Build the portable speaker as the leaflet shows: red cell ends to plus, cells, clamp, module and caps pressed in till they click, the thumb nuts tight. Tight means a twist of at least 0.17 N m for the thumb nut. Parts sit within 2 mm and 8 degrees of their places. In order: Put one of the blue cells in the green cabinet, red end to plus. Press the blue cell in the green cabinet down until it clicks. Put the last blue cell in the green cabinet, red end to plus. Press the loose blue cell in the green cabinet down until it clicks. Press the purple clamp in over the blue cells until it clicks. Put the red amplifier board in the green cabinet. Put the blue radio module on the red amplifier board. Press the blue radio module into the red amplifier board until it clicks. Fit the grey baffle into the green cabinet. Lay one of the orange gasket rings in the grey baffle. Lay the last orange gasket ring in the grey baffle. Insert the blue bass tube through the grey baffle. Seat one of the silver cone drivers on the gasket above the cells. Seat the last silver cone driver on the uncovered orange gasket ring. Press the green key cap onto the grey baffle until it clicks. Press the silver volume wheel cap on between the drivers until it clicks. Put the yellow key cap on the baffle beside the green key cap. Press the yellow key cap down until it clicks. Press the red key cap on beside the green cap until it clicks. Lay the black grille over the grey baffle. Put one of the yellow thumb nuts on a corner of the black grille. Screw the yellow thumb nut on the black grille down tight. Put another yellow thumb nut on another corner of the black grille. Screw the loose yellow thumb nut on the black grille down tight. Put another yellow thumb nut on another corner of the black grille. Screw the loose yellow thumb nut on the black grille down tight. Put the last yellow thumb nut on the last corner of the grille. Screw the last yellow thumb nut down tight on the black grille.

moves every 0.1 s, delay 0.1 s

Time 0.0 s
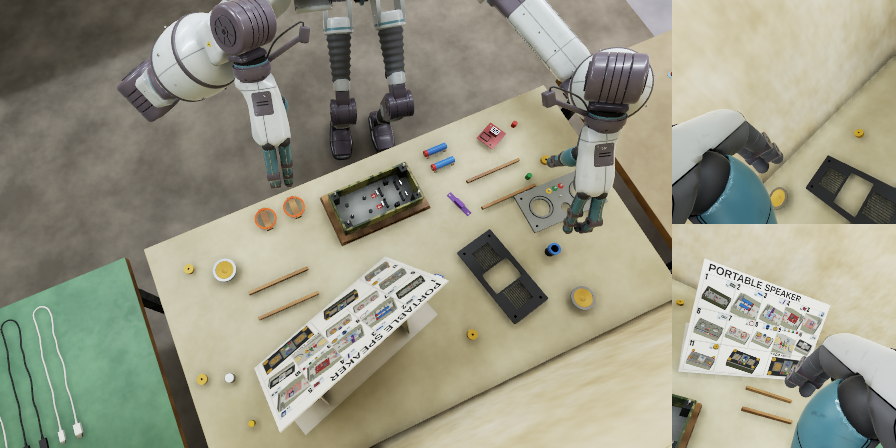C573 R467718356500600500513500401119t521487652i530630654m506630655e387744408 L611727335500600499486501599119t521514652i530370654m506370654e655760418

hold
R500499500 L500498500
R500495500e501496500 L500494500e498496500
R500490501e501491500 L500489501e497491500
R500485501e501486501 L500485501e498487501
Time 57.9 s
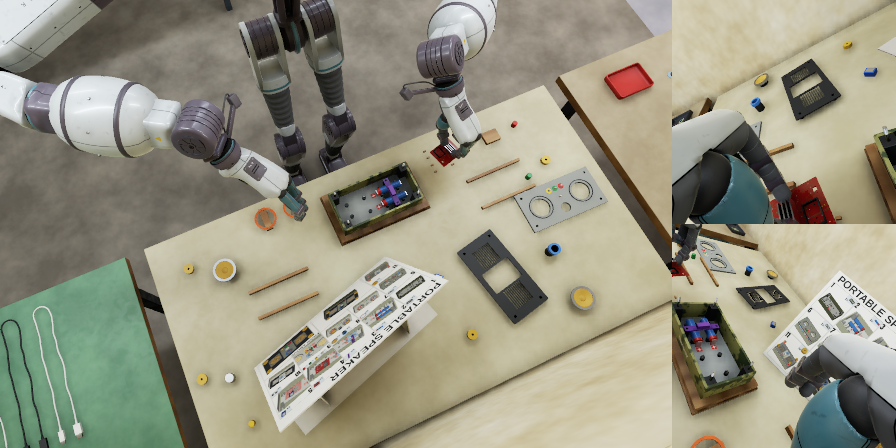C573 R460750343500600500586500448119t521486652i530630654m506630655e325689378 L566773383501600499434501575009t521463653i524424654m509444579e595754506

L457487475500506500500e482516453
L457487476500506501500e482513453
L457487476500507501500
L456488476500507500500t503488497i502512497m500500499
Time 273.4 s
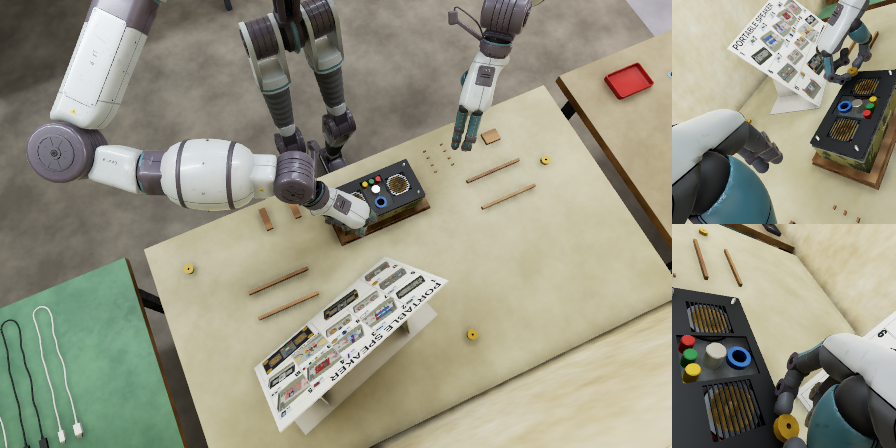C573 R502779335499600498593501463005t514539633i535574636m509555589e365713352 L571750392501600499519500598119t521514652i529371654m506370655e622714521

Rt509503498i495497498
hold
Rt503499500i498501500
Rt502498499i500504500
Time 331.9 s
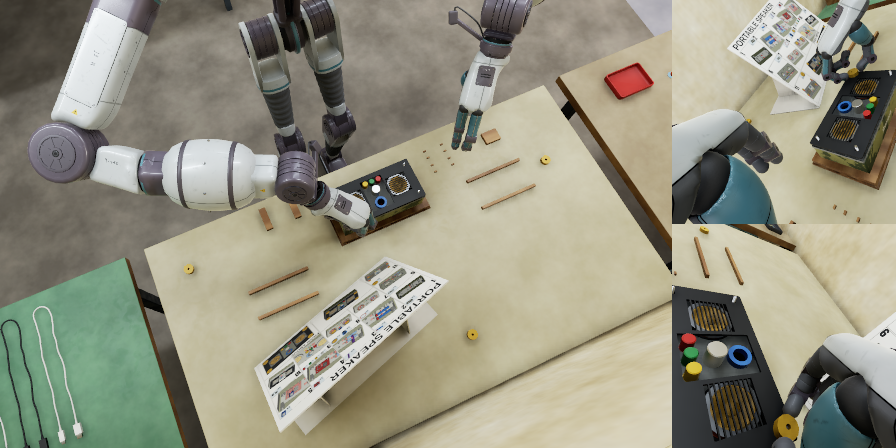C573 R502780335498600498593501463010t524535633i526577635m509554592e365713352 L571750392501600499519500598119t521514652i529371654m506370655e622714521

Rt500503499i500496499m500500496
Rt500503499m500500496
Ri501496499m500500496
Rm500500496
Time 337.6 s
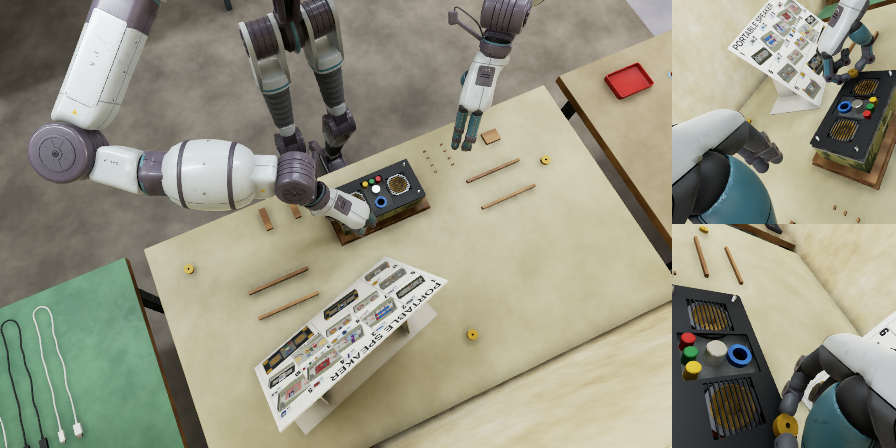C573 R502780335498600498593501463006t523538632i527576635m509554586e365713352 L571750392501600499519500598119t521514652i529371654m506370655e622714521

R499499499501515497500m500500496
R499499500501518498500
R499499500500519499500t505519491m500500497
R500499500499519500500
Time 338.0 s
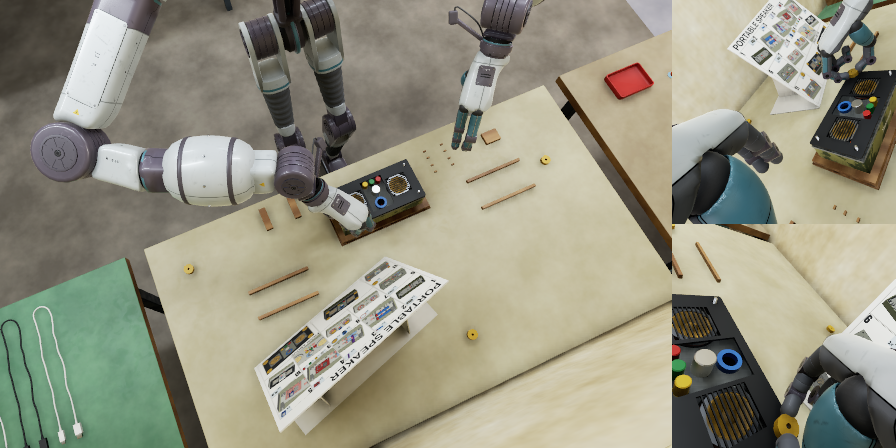C573 R502780335500600500583500444005t522539632i529575635m509554582e365718355 L570750392501600499519501598119t521514652i529371654m506370655e622714521

R500499500499519500500t506519491m500501498
R500499501500519500500
R500499501500519500500m500502499e512513502
R500499501499518500500
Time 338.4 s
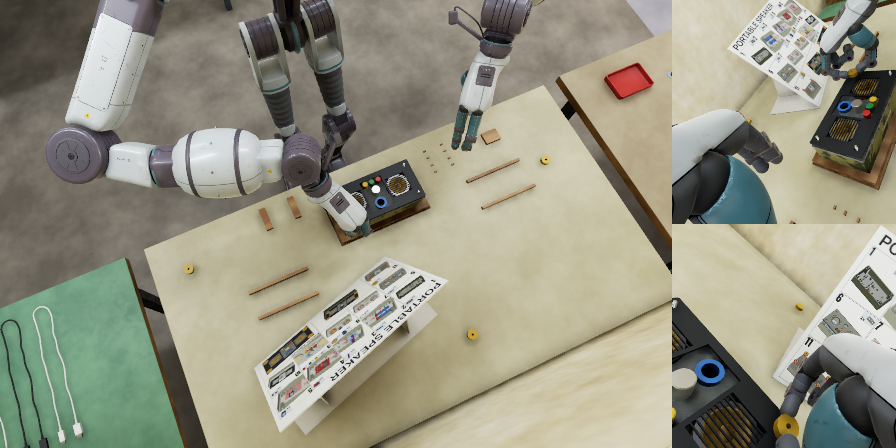C573 R501780335501600501564500423006t522538633i529575636m509555580e369725357 L571750392501600499519501598119t521514652i529371654m506370655e622714521

R501499501499518500500
R501499501499519500500
R501499501499519501500t507520491m500500499
R501499501500519501500e519514500
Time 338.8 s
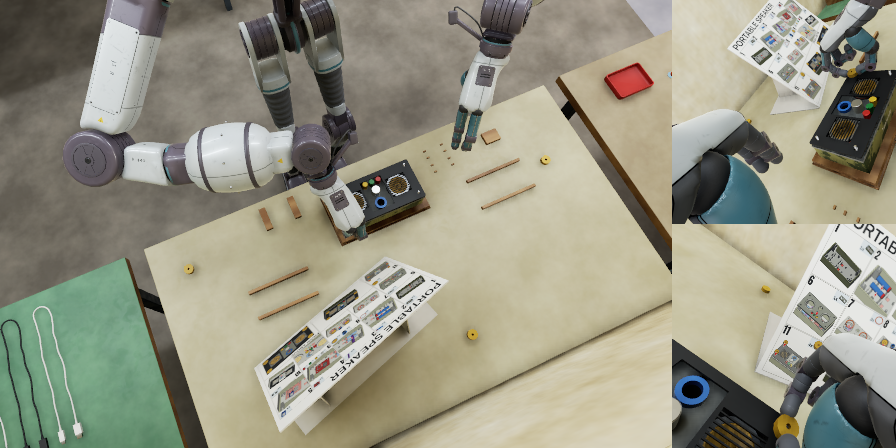C573 R501780335501600500540500408007t521538633i529575636m509556579e375731358 L570750392501600499519500598119t521514652i529371654m506370655e622714521

R501499501500519500500
R500499501499518500500
R501499501499517501500
R501499501500511501500
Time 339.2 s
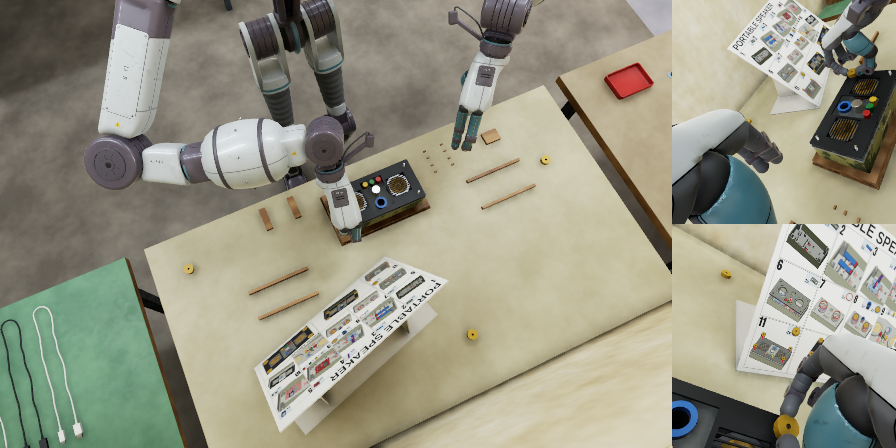C573 R501780336502600500517500402007t522538633i529575636m509556578e380736359 L571750392501600499519500598119t521514652i529371654m506370655e622714521

Rt508520490i501480488
R500499500
hold
hold
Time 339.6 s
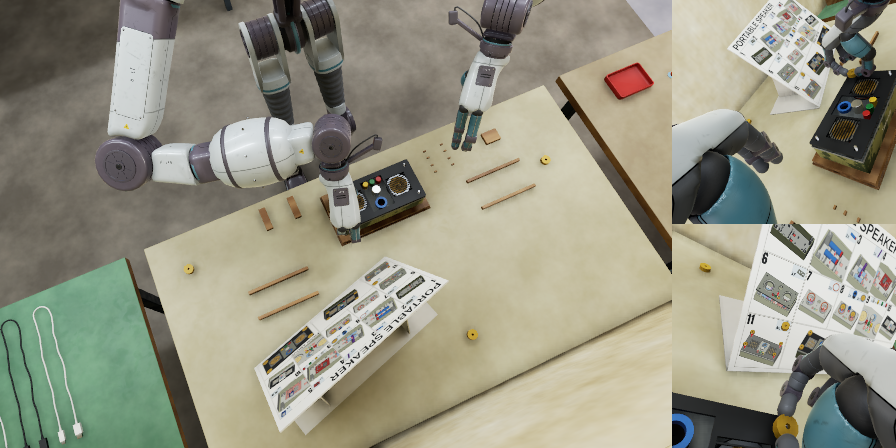C573 R501780336501600500508500400006t523538633i534574636m509556578e384738360 L570750392501600499519500598119t521514652i529371654m506370655e622714521

Rt508520490i497480487
hold
hold
Ri502481489
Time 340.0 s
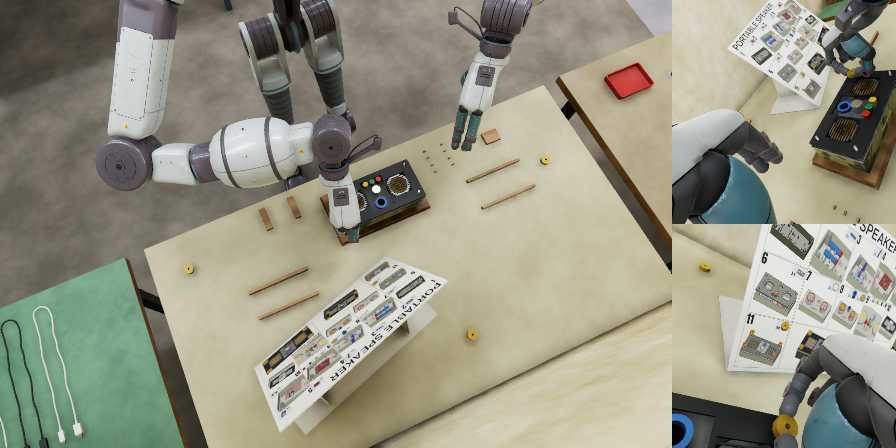C573 R501780336501600500508500400007t523538633i528575636m509556578e384738360 L571750392501600499519500598119t521514652i529371654m506370655e622714521

hold
Rt505515494i501487493
Rt500504499i499495498
Rt499500500i499500500
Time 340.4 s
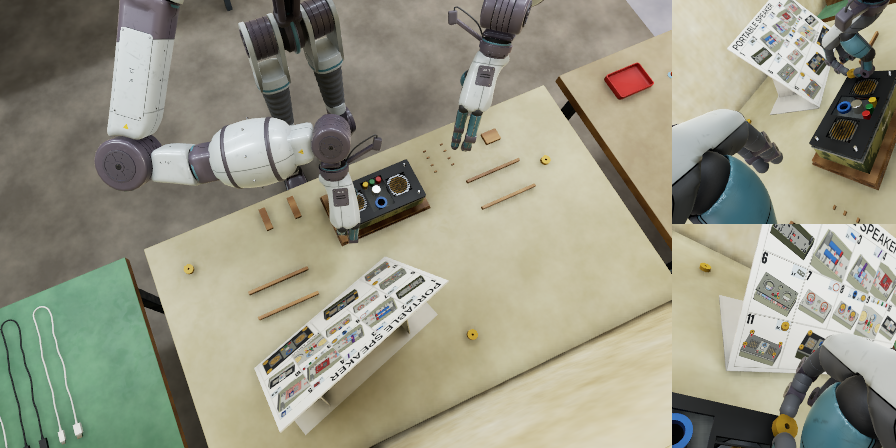C573 R501780336501600500508500400007t525538633i528575636m509556578e384738360 L570750392501600499519500598119t521514652i529371654m506370655e622714521

Rt500499500
Ri500500499
R500500500t500499499i499500499
Rt500496500i499502499
Rt501494501i499507499m500499505
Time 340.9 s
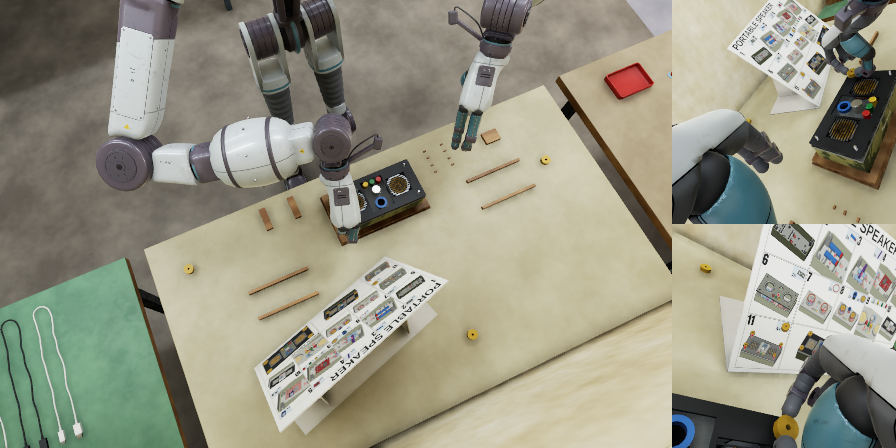C573 R501780336501600500508500400011t523536633i527578636m509556578e384738360 L570750392501600499519500598119t521514652i529371654m506370655e622714521

Rt501495501i499507499m500499507
Rt501499500i499504499m500500507
Rt500502500i499500500m500500508
R500499500t500503499m500500507
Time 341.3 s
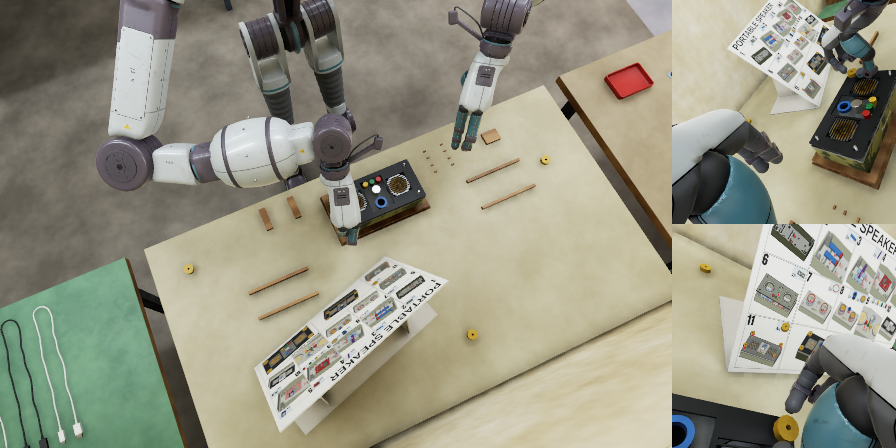C573 R501780336501600500508500400018t524531633i526584635m509555586e384738360 L571750392501600499519500598119t521514652i529371654m506370655e622714521

Rt500502500i500499500m500499506
R500499500
Rt500501500
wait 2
R500501500500492500500
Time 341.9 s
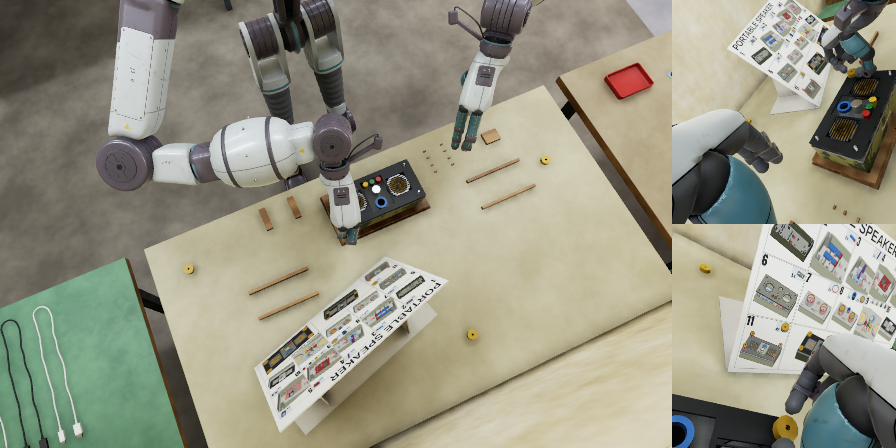C573 R501779336501600500508500400014t524534633i526583635m509554593e384738360 L571750392501600499519500598119t521514652i529371654m506370655e622714521

R499502500500484500500e483486496
R499501500500481500500
R499500499500481500500
R500499499500482499500
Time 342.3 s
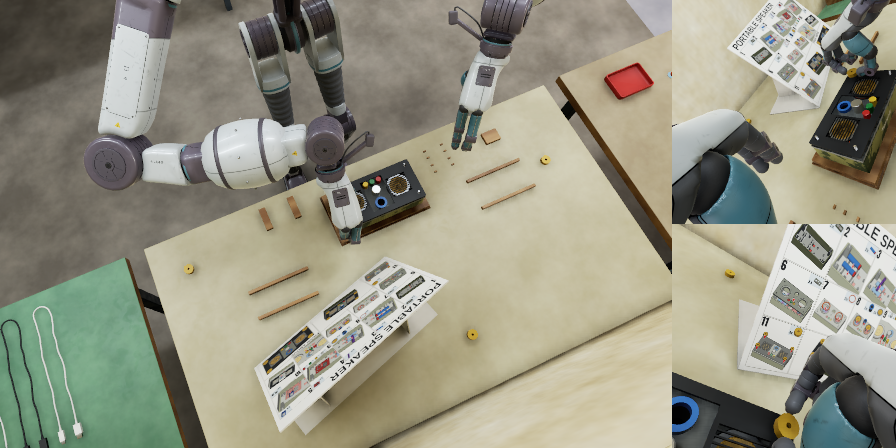C573 R501780336500600500526500403014t524534633i526583635m509554593e379734358 L571750392501600499519500598119t521514652i529371654m506370655e622714521

R500500500500482499500
R500500500500481499500
R500500499501481499500e484481496
R500499498501481499500
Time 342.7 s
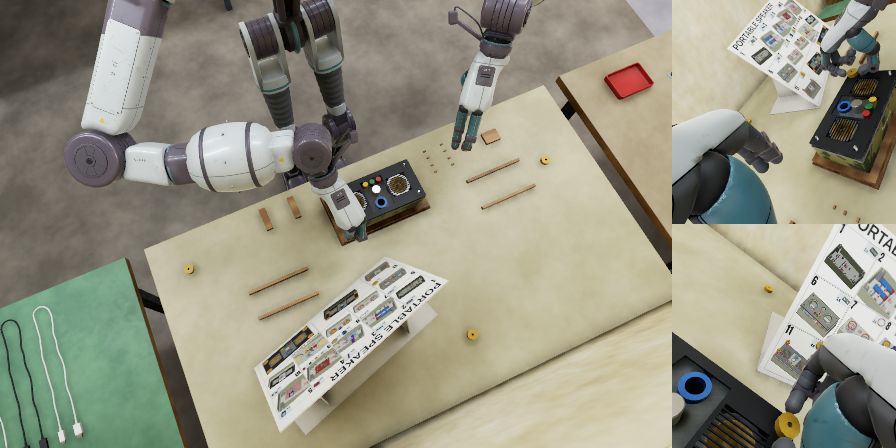C573 R501780336500600499554500416014t524534633i526583635m509554593e371726357 L571750392501600499519501598119t521514652i529371654m506370655e622714521

R500499499500482499500
R500499500500489499500
hold
hold
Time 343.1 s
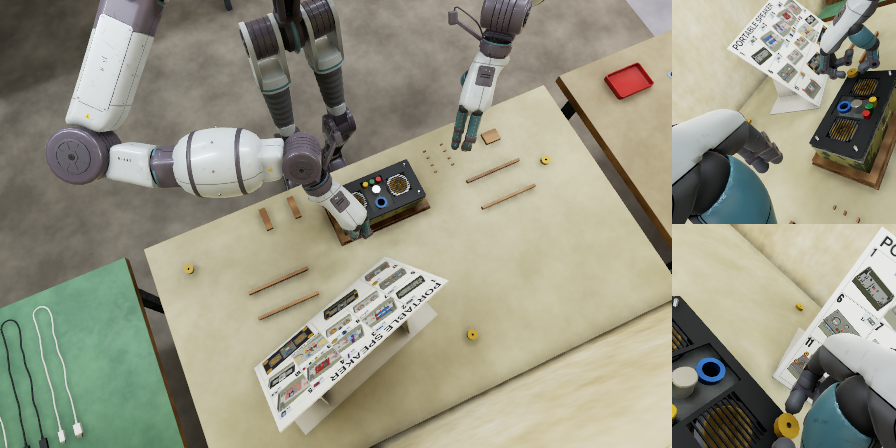C573 R502780335500600499570499428014t524534633i526583635m509554593e367722356 L570750392501600499519500598119t521514652i529371654m506370655e622714521

hold
Rt500502500i500497500
Rt500504500i501495500
hold
Rt500503500i501495500
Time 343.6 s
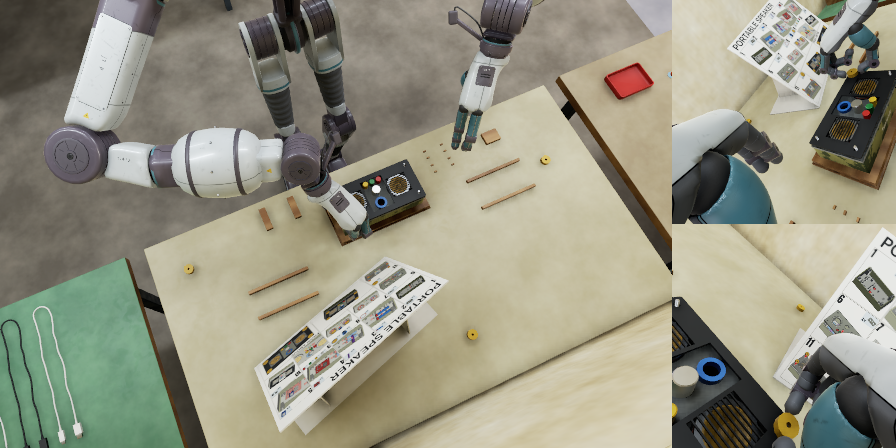C573 R501780335501600500570499428010t524536633i526580635m509554593e367722356 L571750392501600499519501598119t521514652i529371654m506370655e622714521

Rt500497500i500499500
Rt501505497i501493497m500500498
Rt501513494i502486493m500500496
Rt502519491i503481489
R500500500t502517492i504482490m500500496
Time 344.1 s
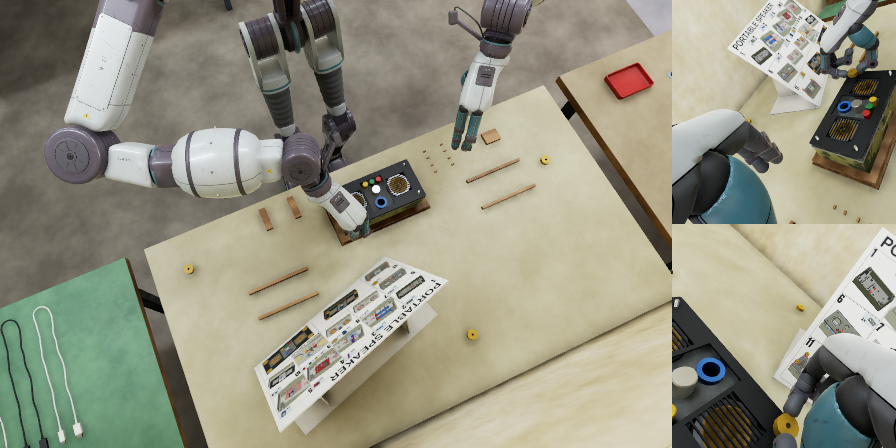C573 R501780335501600500570500428007t524538632i526577635m509554590e367722356 L571750392501600499519500598119t521514652i529371654m506370655e622714521

Rt502519492i504480490m500500496
R500500500500504500500m500500496
R501500500500511500500m500500496
R500500500500516500500t502519491m500500496
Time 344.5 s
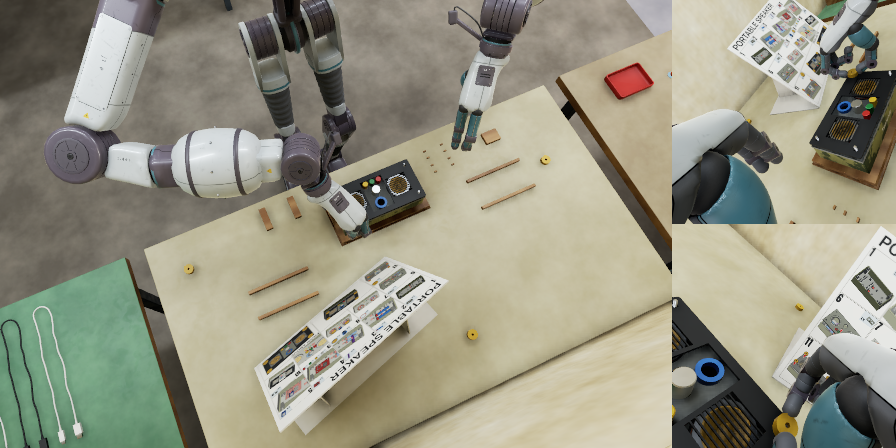C573 R501780335501600500568500427006t524538633i527577635m509554586e367722356 L570750392501600499519501598119t521514652i529371654m506370655e622714521

R500500500500518500500
R500500500499519500500t504519491m500500497
R499500500499519501500e517513501
R499500500500519501500t506519491m500501498
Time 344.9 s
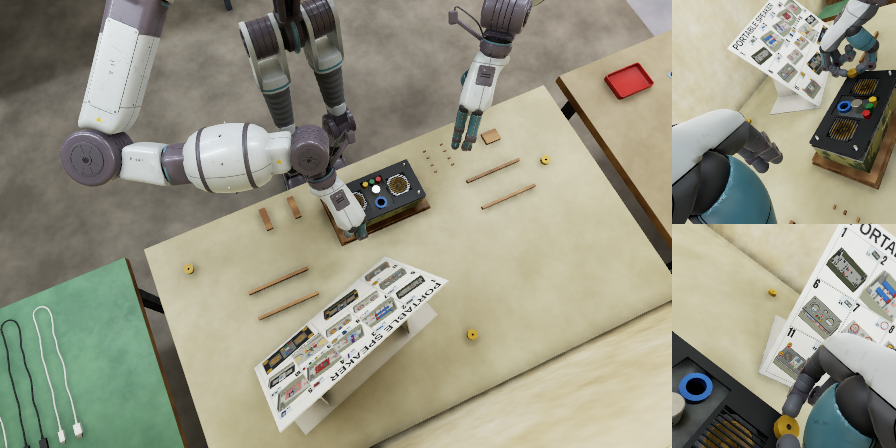C573 R502780336501600500545499411006t521539633i527577636m509554581e374730358 L571750392501600499519501598119t521514652i529371654m506370655e622714521

R500500500500519501500
R500500500500517501500
R500500500500512501500
R500500500500508500500t508520490m500501499
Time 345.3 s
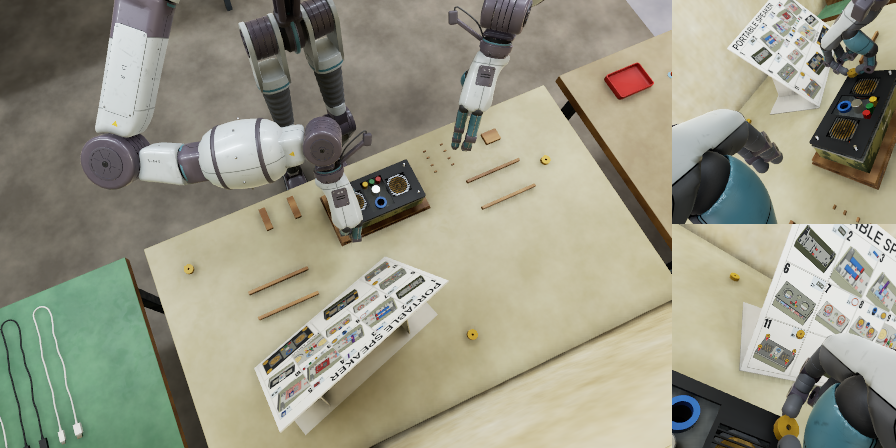C573 R501780336501600500521500402007t519538633i527576636m509555580e380735359 L571750392501600499519500598119t521514652i529371654m506370655e622714521

R500500500500507500500
R500500500500507500500
R500500500500507501500
R500500500500505501500
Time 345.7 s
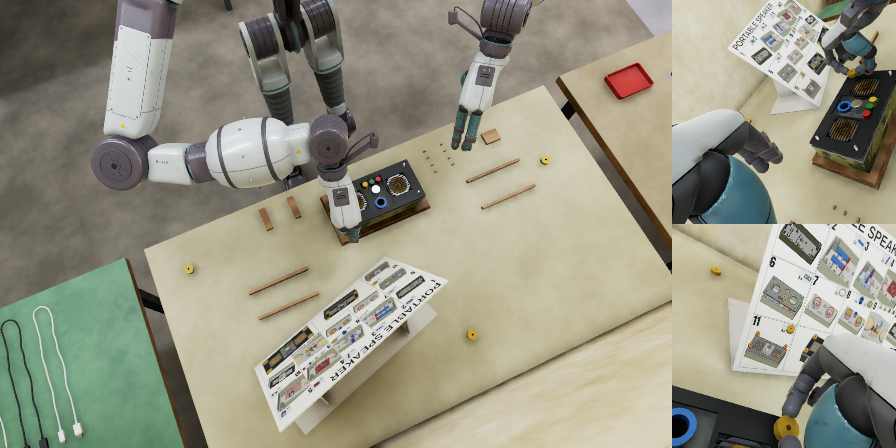C573 R501780336501600500513500401007t519538633i527576636m509556579e382737359 L570750392501600499519500598119t521514652i529371654m506370655e622714521

R500500500499503500500t510520490
Re501499498
R500500500500501500500
hold
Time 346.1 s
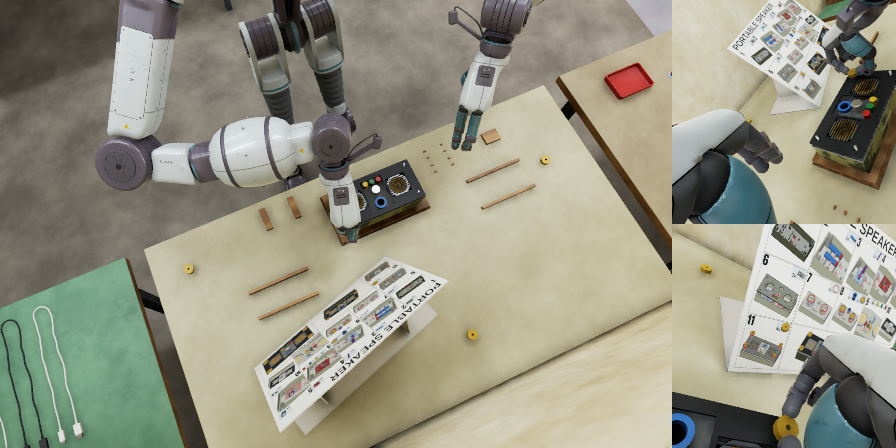C573 R501780336501600499509499400007t520538633i527576635m509556579e384737359 L570750392501600499519500598119t521514652i529371654m506370655e622714521

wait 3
Rt505511495i501490495
Rt500499500i500499500
Ri500501500
hold
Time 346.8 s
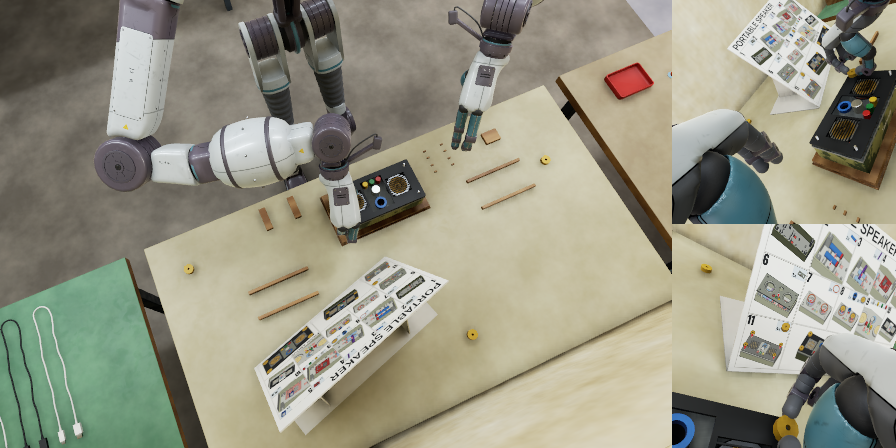C573 R501780336501600500509500400008t519538633i527576635m509556579e384737359 L571750392501600499519501598119t521514652i529371654m506370655e622714521

R500500500t501499500i500501500
Ri500501500
Rt501494501i499505500m500500501
Rt504494501i499506499m500499506
Rt505496500i499504499m500500507
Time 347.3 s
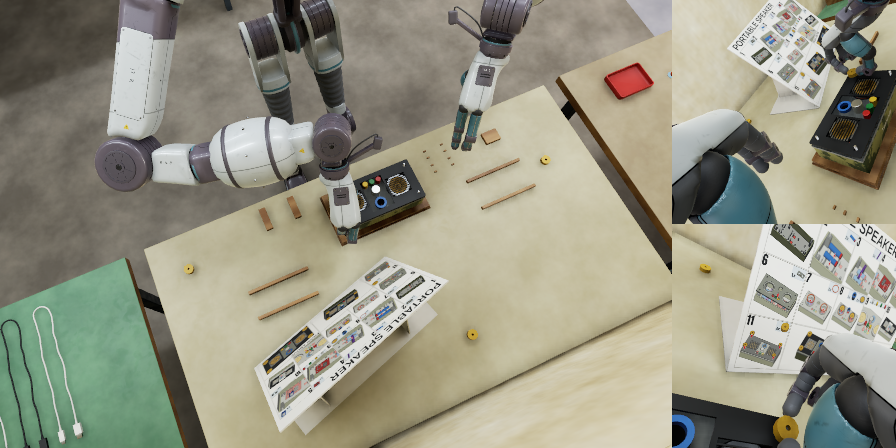C573 R501780336501600500508500400015t519533634i527581636m509556579e384738359 L571750392501600499519500598119t521514652i529371654m506370655e622714521

Rt503501500i499501500m500500507
Rm500500507
Rm500499506
R500499500t501501500m500499505
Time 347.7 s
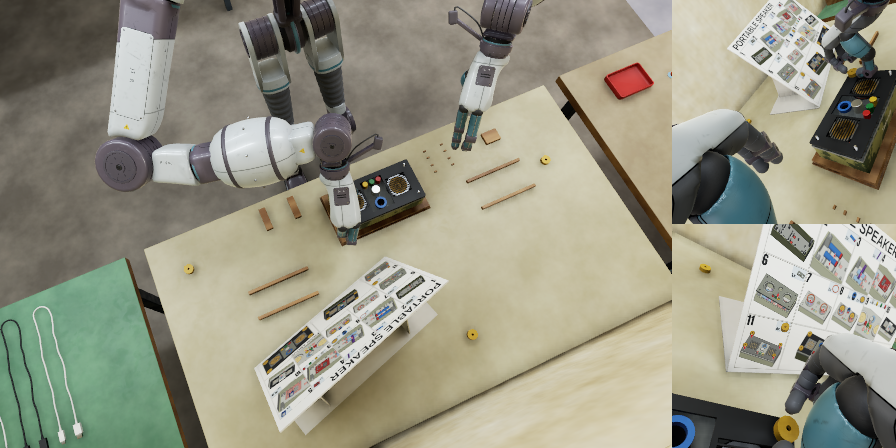C573 R501780336500600500508500400016t523532634i526583635m509555589e384738359 L571750392501600499519501598119t521514652i529371654m506370655e622714521

hold
hold
hold
R499494500
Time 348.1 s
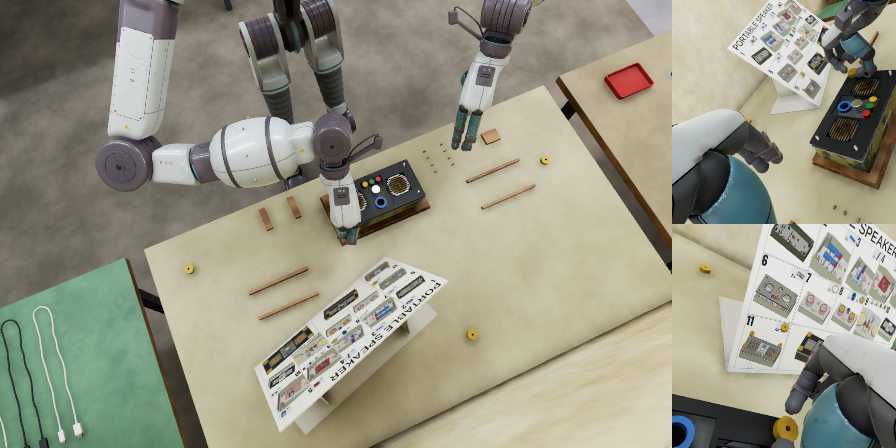C573 R501779336500600500508500400015t524533634i526583635m509554593e384738359 L571750392501600499519501598119t521514652i529371654m506370655e622714521

R496488499
R485487496
R472492494
R459498491e457480507
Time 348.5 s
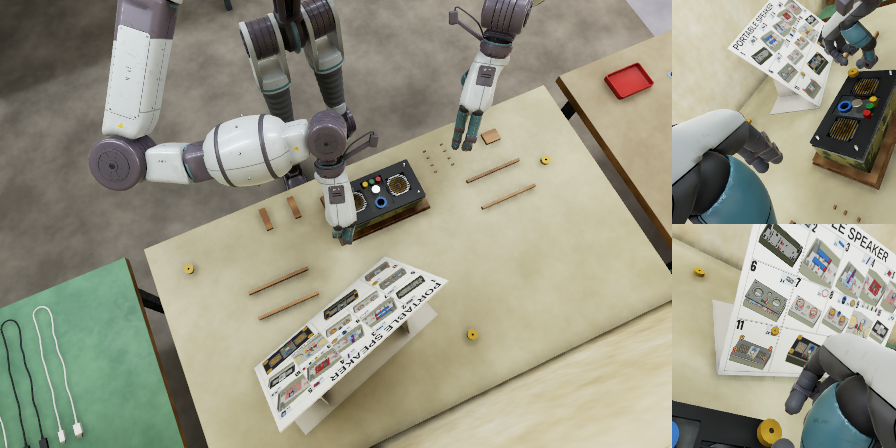C573 R495775334500600499508499400015t524533634i526583635m509554593e378734359 L571750392501600499519501598119t521514652i529371654m506370655e622713521

R452503490500499500500e450475511
R450507490e448474515
R450508490501499500500
R451507490501499500500
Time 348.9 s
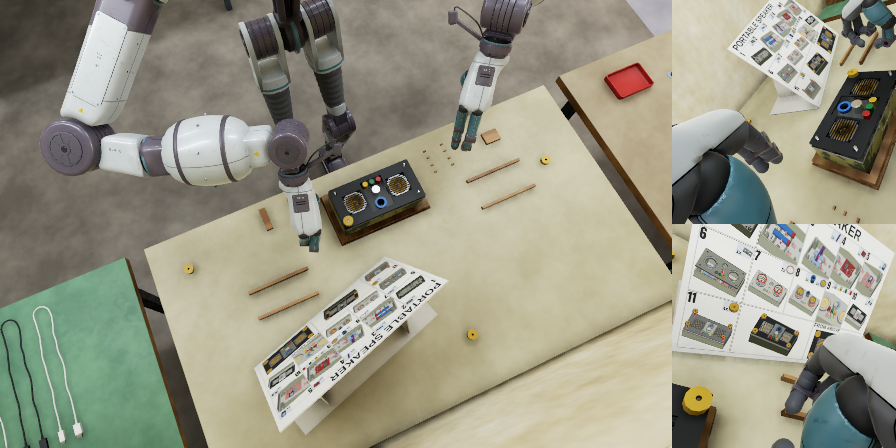C573 R477777330500600499509499400015t524533634i526583635m509554593e361726363 L570750392501600499519501598119t521514652i529371654m506370655e622713521

R451506489
R451507490500499500500
R450507489e460460519
R450507489500499499500
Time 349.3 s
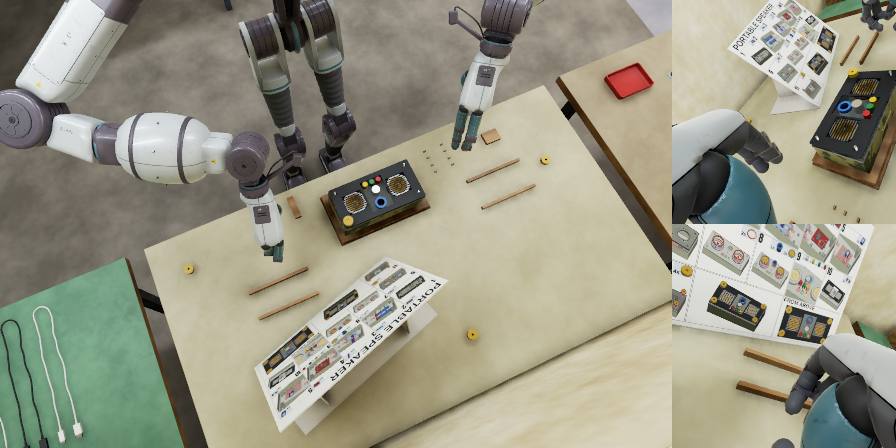C573 R456779325500600500511500401015t524533634i526583635m509554593e341713371 L571750392501600499519501598119t521514652i529371654m506370655e622713521

R450508489
R451508490500499500500
R451507490500499500500
R451507489500499500500
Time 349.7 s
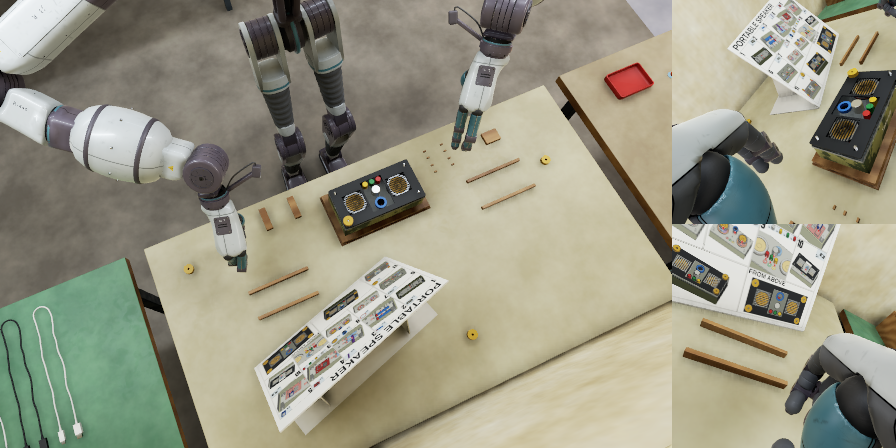C573 R432783319500600499513499401015t524533634i526583635m509554593e324691381 L571750392501600499519501598119t521514652i529371654m506370655e622713521

R451507490
R450507490501499500500
R451507490
R456506490500499500500
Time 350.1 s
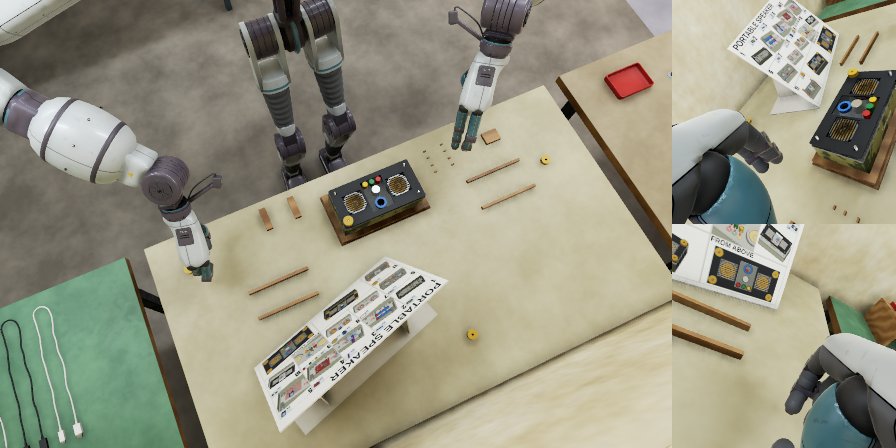C573 R413786315500600500514500401015t524533634i526583635m509554593e318679386 L571750392501600499519501598119t521514652i529371654m506370655e622713521

R463505492
R472504494
R481503495
R491501498
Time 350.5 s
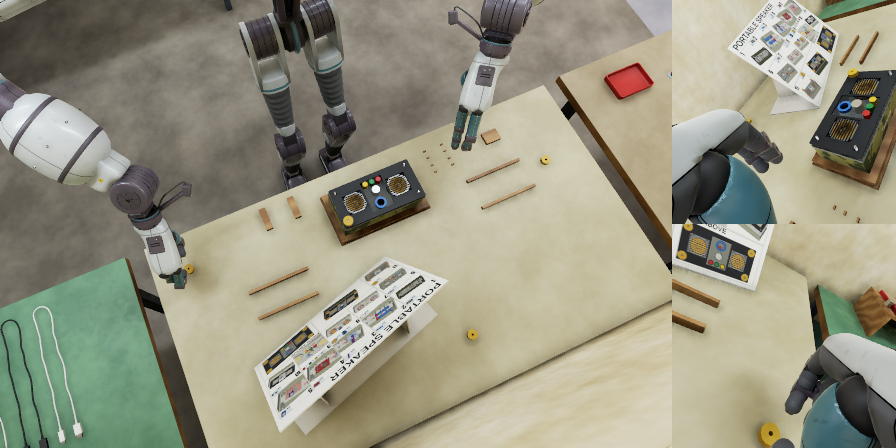C573 R398788311500600500515500401015t524533634i526583635m509554593e315668391 L570750392501600499519501598119t521514652i529371654m506370655e622714521

R496500499
hold
hold
R506507498499500500500
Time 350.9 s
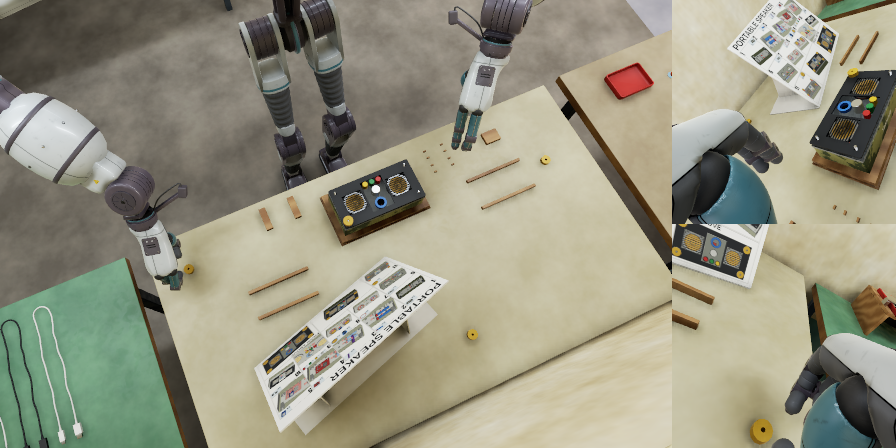C573 R397788311500600500515500401015t524533634i526583635m509554593e315668391 L571750392501600499519501598119t521514652i529371654m506370655e622714521

R510515497
R508522498
R504522498
R502516500
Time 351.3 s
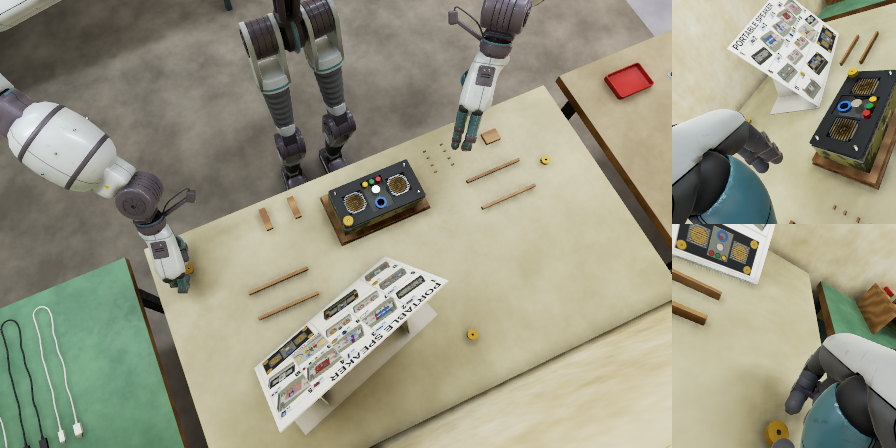C573 R400796310500600499515499401015t524533634i526583635m509554593e317676389 L571750392501600499519500598119t521514652i529371654m506370655e622714521

R500508500
hold
hold
hold
